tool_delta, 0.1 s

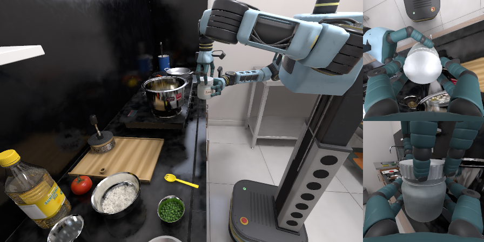R 110 328 810, -72 0 -69, -69 0 72, 71, tips 19 -42 130, 19 45 132, -19 45 131, -19 -43 131. L 104 272 808, 0 100 0, -46 0 -89, 62, tips 19 37 130, 19 -40 131, -19 -38 131, -19 35 131. Base. Camera 535, -3 54 84, 100 5 0

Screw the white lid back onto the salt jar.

R501500500500500500485t500531493i500453486m500453486r500546487 L500501501500500500485t499472494i502544486m502542486r502460486 B500500500
